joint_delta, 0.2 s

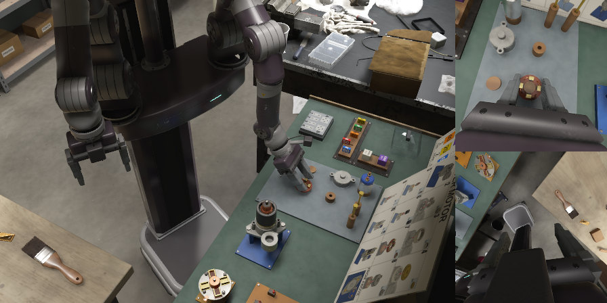R joints 33 -1 4 128 0 49 -17, 284 -332 354, 0 0 -100, -26 -97 0, 94. L joints -9 23 84 75 -148 39 2, 411 206 30, 56 25 -79, 41 -91 0, 44. Torso joints 846. Base. Camera 1002 -486 1119, -56 39 -73, 60 80 -4

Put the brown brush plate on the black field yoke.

L496504500497505503499495 B500500500
